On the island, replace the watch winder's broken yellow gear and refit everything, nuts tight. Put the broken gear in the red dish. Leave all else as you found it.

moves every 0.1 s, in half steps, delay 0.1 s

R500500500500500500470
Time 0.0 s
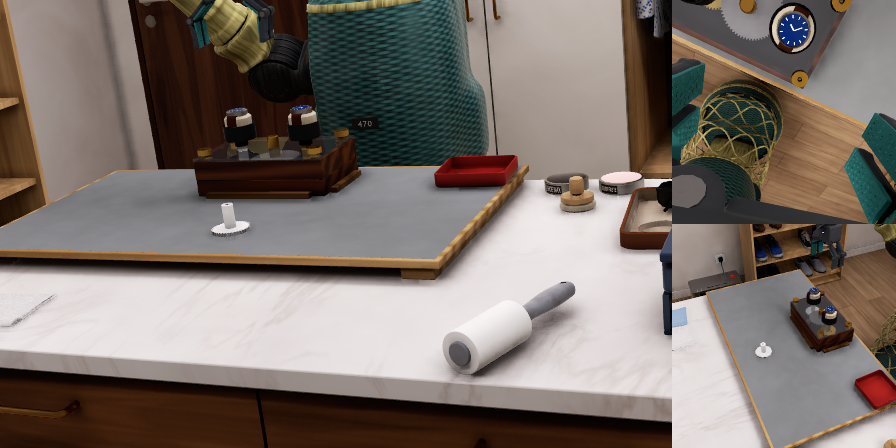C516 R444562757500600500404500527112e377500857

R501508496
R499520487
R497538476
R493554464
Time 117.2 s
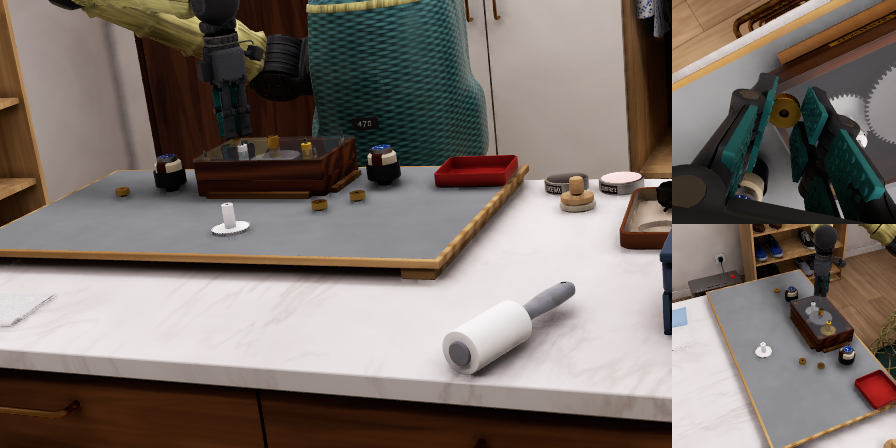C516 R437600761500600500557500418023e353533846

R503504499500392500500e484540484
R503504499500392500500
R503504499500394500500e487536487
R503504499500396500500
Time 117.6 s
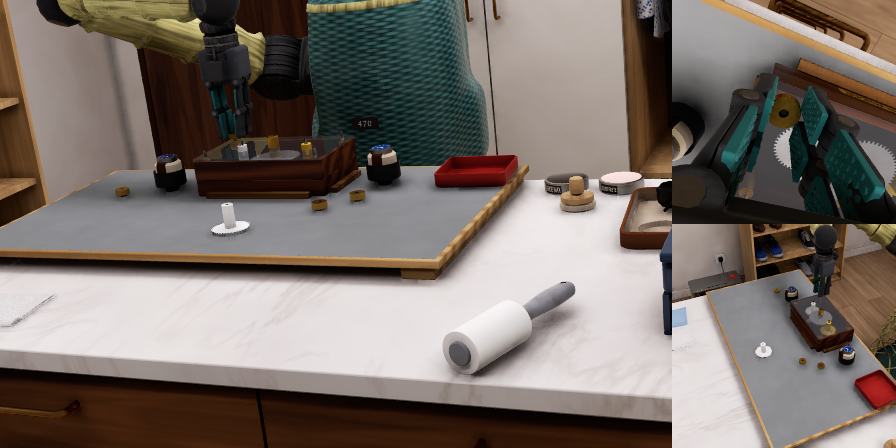C516 R437600761500600499599500485023e350540843

R501504498502396501500e490532486
R501504498502396501500
R501504498500410500500
R501504498500450500500e494520494
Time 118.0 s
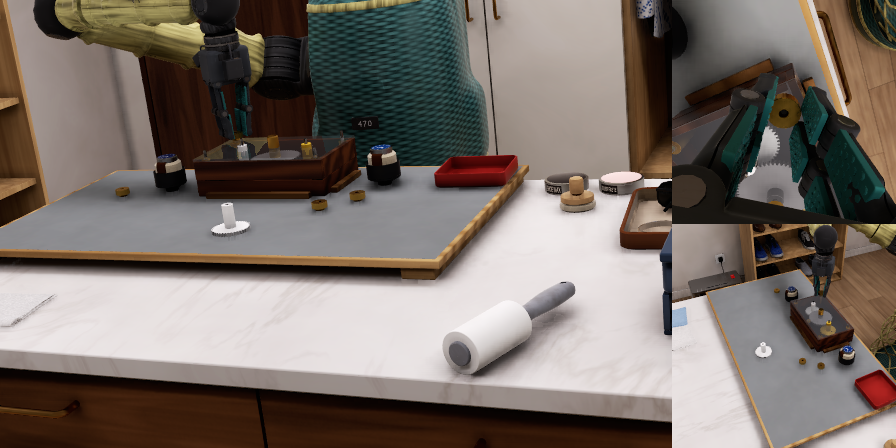C516 R438600761500600500583500556023e348546841

hold
hold
hold
R501504498500500500513
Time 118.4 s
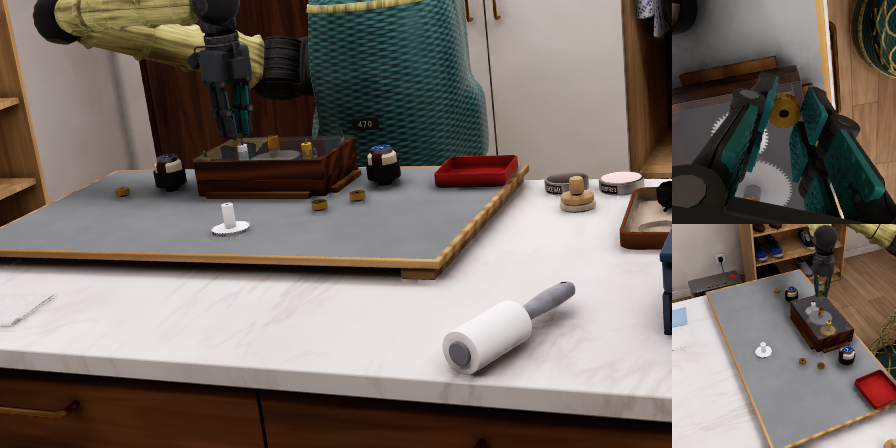C516 R438600761500600500579500561023e348547841

hold
hold
R502500501
R502500501498512499500
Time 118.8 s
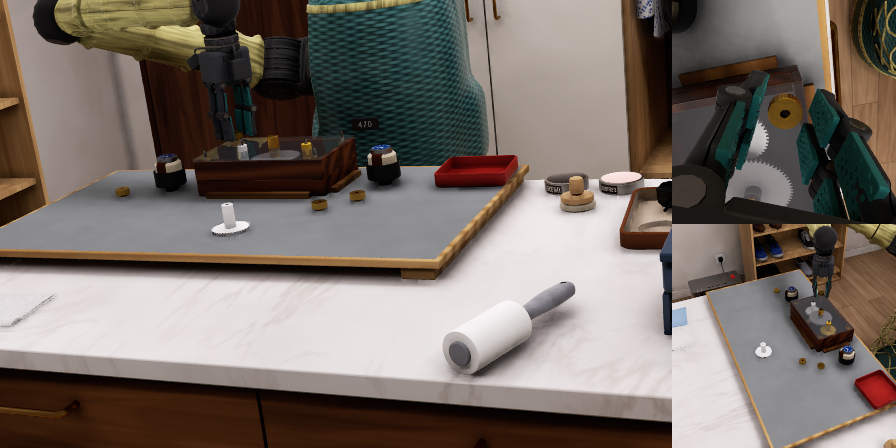C516 R438600761500600500579500561036e348547840

R500500500498552499500
R500500500500586500500e506476509
R502498501500600500500
R503498499500602500500e510470509
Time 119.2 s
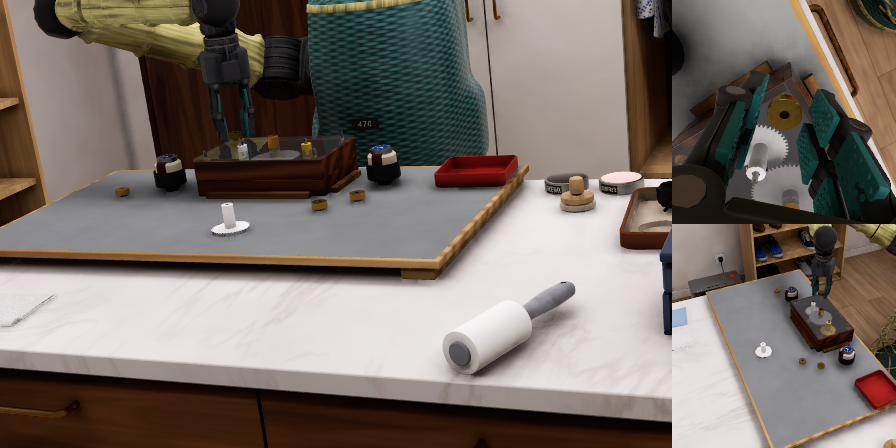C516 R438601761500600500599500510036e349542843

R500498500500602500500
R500500500500606500500e512470511
R502498501500606500500
R502498501500606500500e514466512
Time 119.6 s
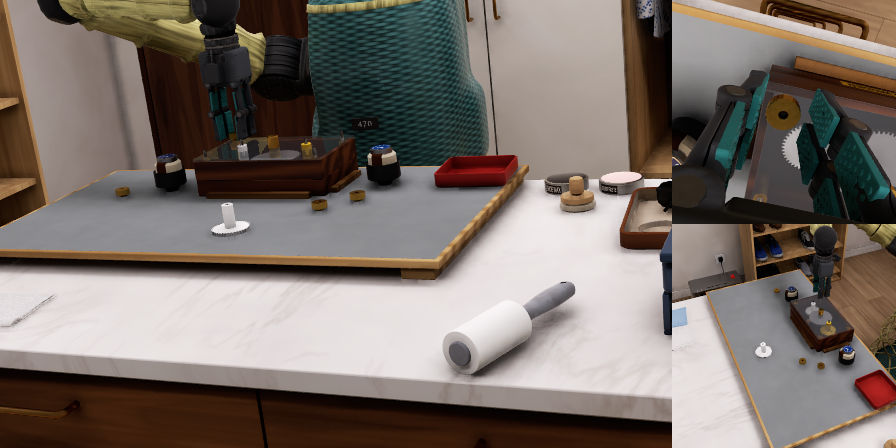C516 R438601761500600500577500436036e352535845

R500498500500606500500
R500500500500606500500e517464511
R501500498500608500500
R503500499500606500500e522460515
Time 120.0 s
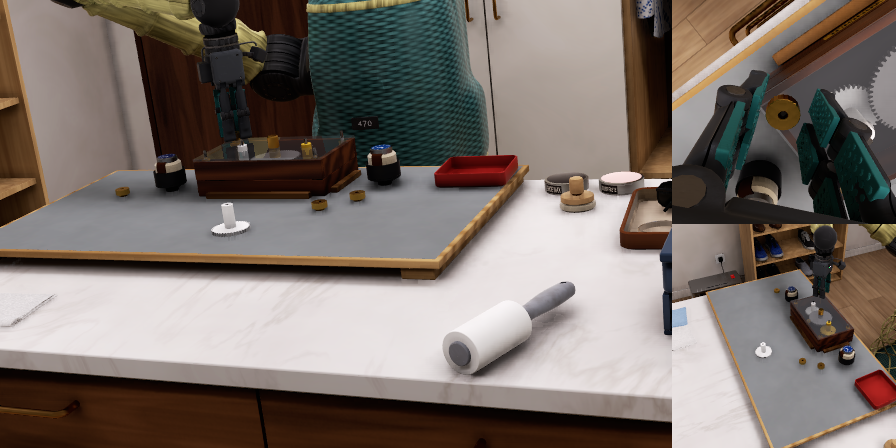C516 R438601761500600500505500400036e356527848

R502498501499606502500e522462515
R500498500499606502500
R500498500500606500500e529456515
R502498501500608500500
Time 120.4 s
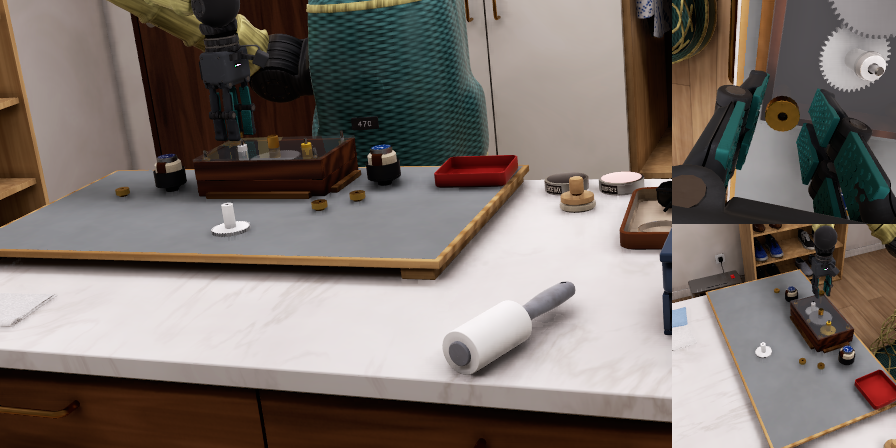C516 R438601761500600500431500428036e362518851

R500500500498610499500e535452516
R500498500498610499500
R500498500500612500500e548448515
R502498501500612500500
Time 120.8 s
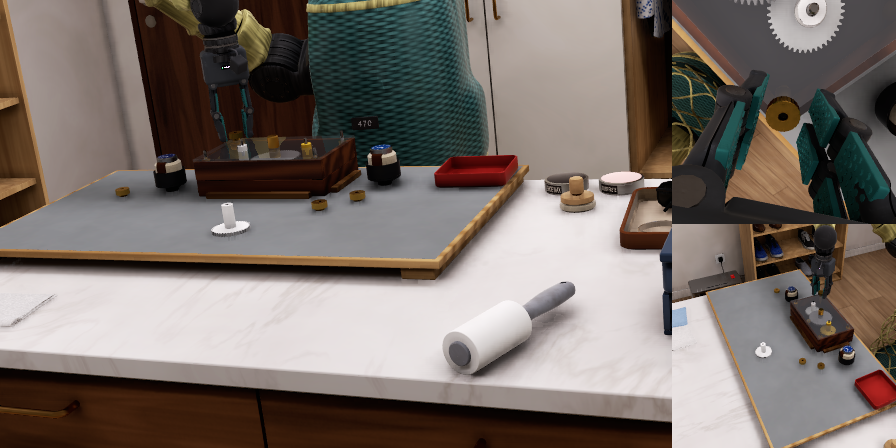C516 R438601761500600500400500504036e371507854

R502500501500614500500e559444516
R500498500500616500500
R500498500500616500500e575440514
R503498499500618500500e580442513
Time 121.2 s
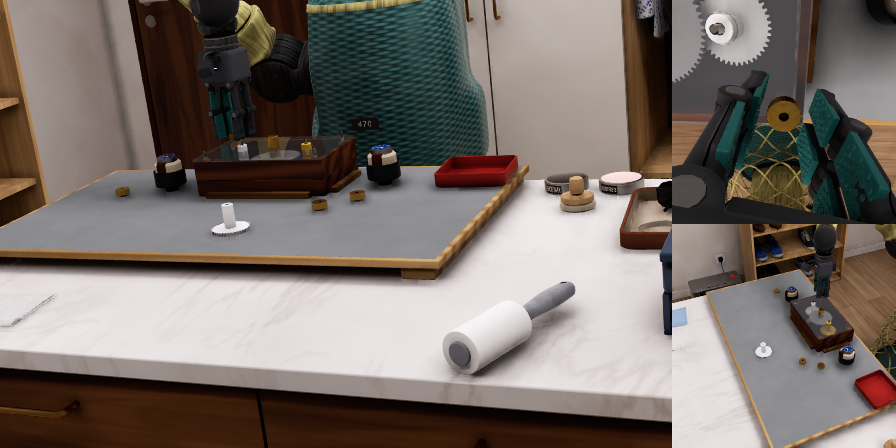C516 R438601761500600500440500580036e386494858

R502498501500616500500
R500498500500616500500e599446511
R500498500499616502500e601450508
R500498500499616502500
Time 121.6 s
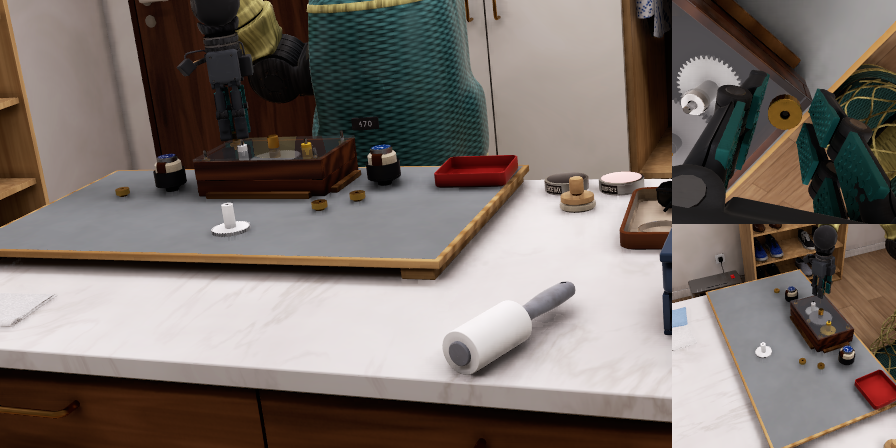C516 R438601761500600500525500597036e407482860

R502498501498616499500e614460502
R503498499498594499476
R498500499500548500500
hold
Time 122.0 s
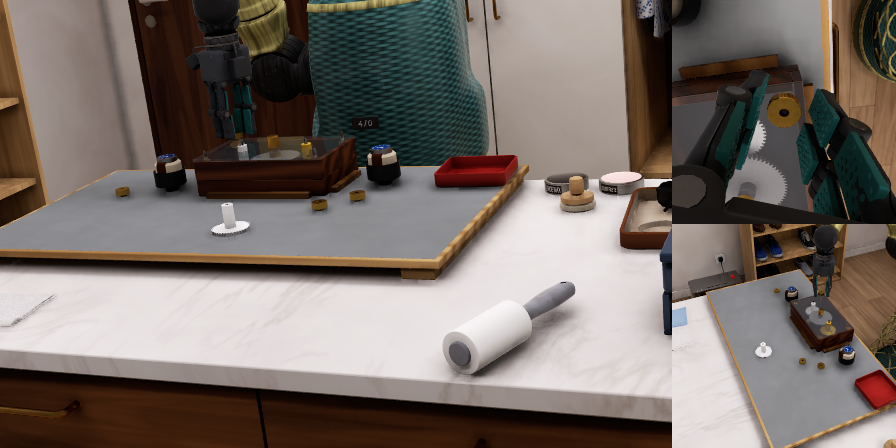C516 R438600761500600500579500561024e426475860

hold
hold
hold
R500500500499476502500e472508503
R500502500499428502500
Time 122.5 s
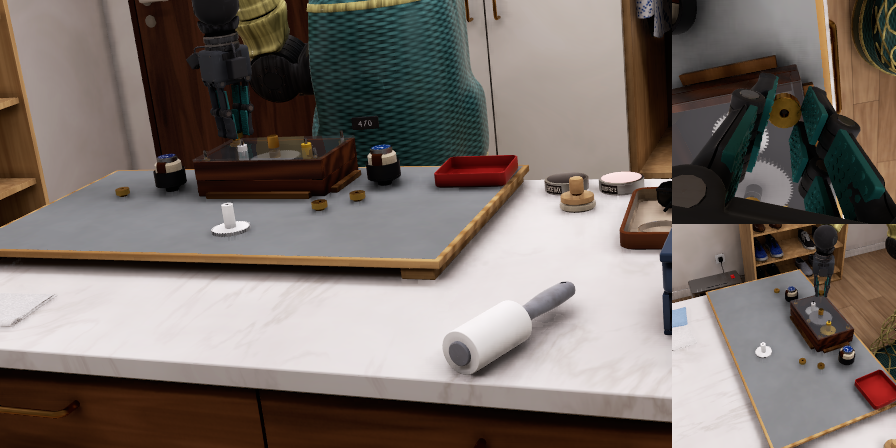C516 R438600761500600500578500562023e424476860

R500502500500394500500e391534501
R498502499500382500500
R498502499501380498500e381552494
R498502499501382498500e382558488
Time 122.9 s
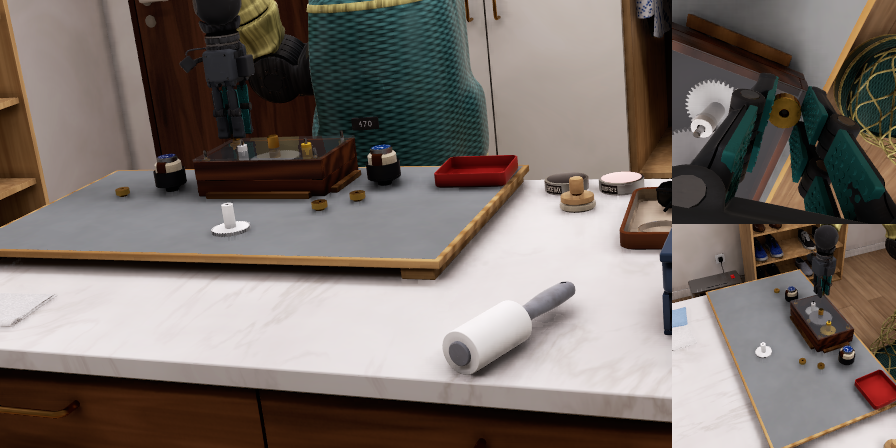C516 R438600762499600500512500599023e402484860

R499502497501380498500e391562487
R499502497500380500500e402564484
R499504497500380500500
R499504497500380500500e420566482
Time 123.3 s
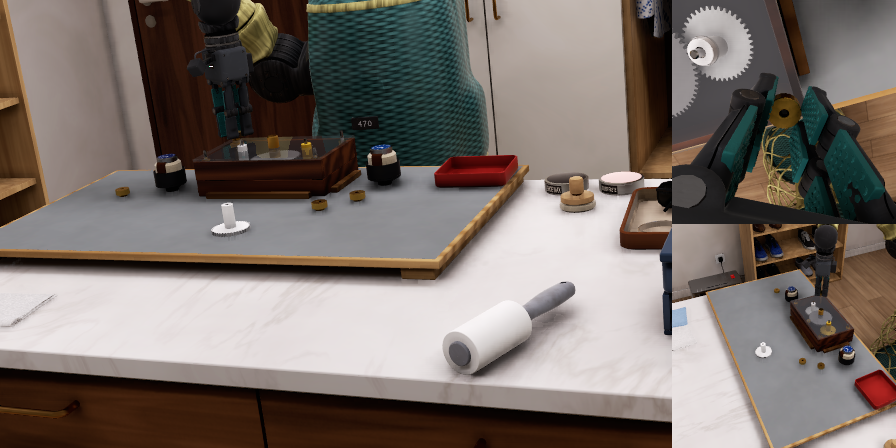C516 R438600762500600500430500572023e381497857

R499504497500382500500
R499504497500384500500e436566481
R502504497500386500500
R502504497500386500500e450560481
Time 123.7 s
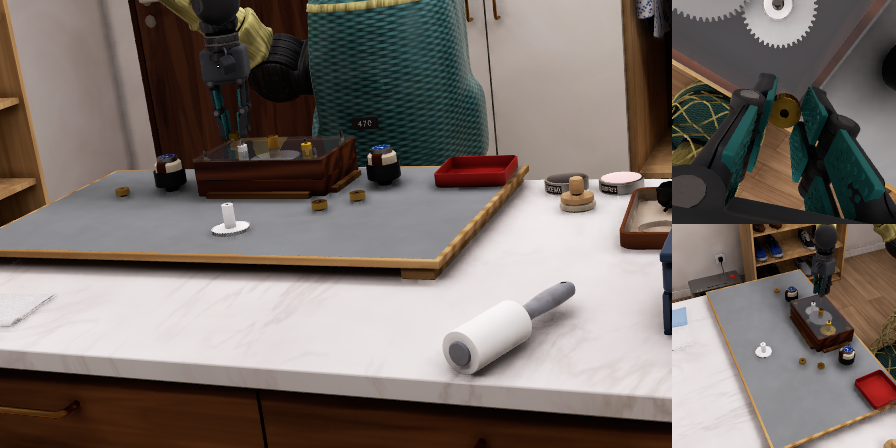C516 R438600762499600500400499492023e368510854

R502504497500386500500
R502504497501388498500e461554483
R502504497501390498500
R502504497501390498500e468552483
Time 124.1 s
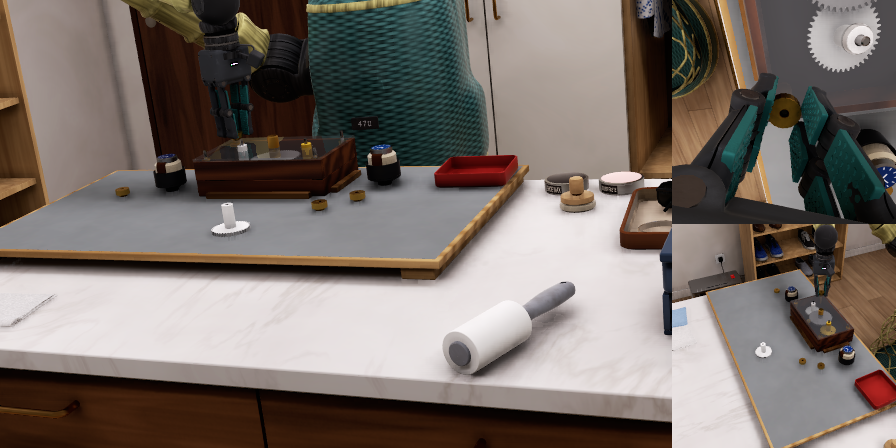C516 R437600762500600500440500420023e360520850

R502504497500390500500
R504504498500392500500e472546484
R504504498500392500500
R503504499501392498500e477544487
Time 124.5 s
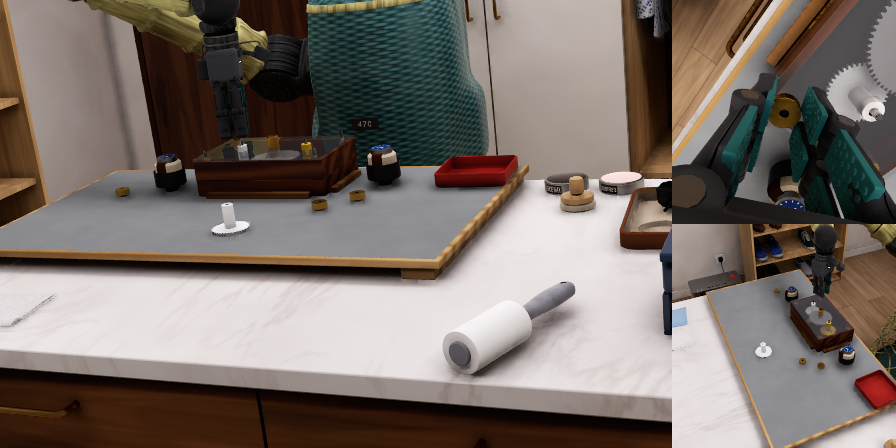C516 R437600761499600500517500401023e355529847

R503504499501392498500
R503504499501392498500e480542487
R503504499500392500500
R503504499500394500500e485536487
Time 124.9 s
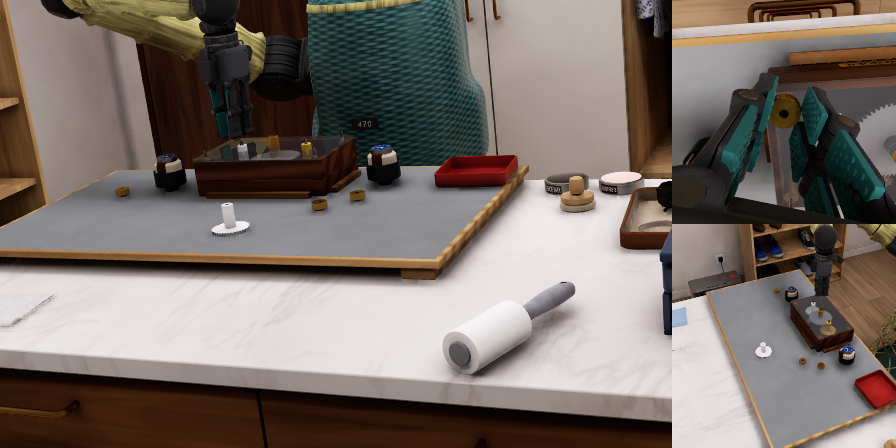C516 R437600761500600500583500445023e351537844

R503504499500396500500
R503504499500396500500e489534488
R503504499500396500500
R503504499500396500500e489534488
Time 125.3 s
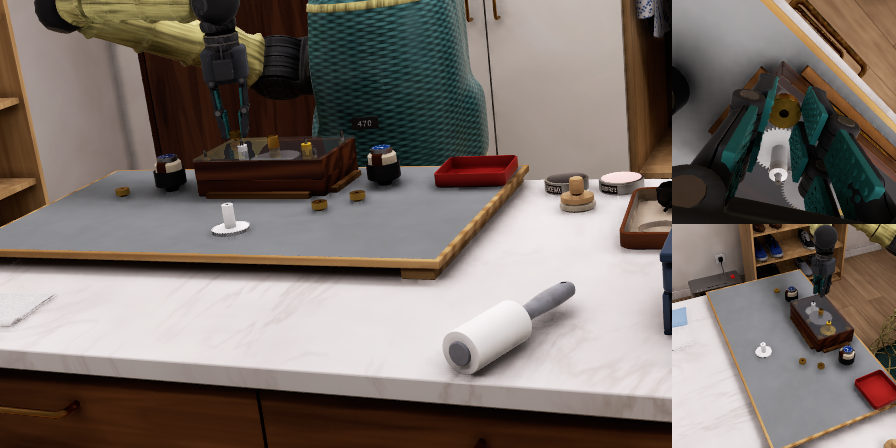C516 R437600761500600500598500520023e349544842

R501504498500420500500
R501504498500460500500
hold
hold
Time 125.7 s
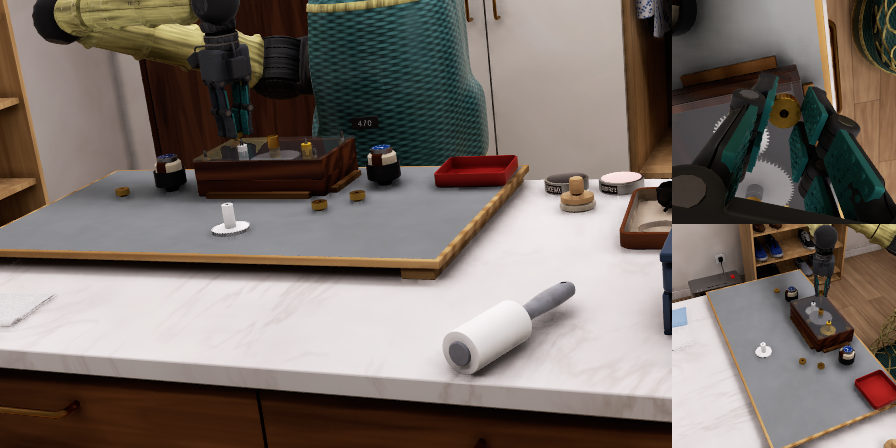C516 R437600761500600500579500561023e348547841

R501504498500500500513
hold
hold
hold
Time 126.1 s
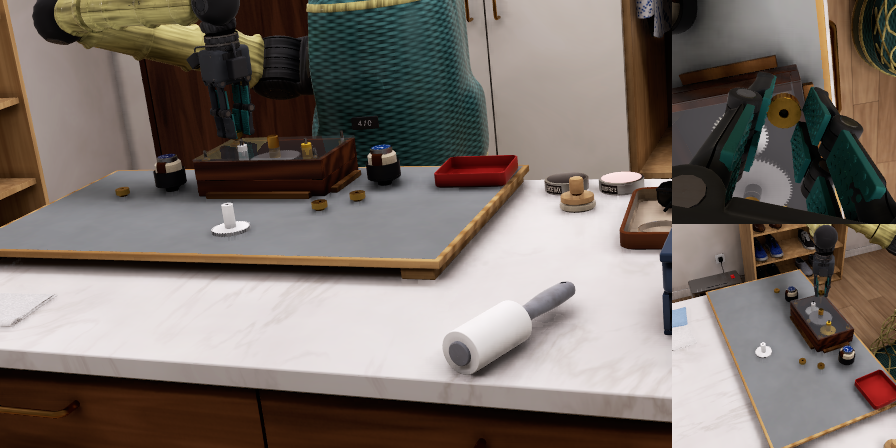C516 R438600761500600500579500561036e348547840

R500498500500506500500
R500500500500542500500
R500500500500582500500e507480507
R502498501500598500500
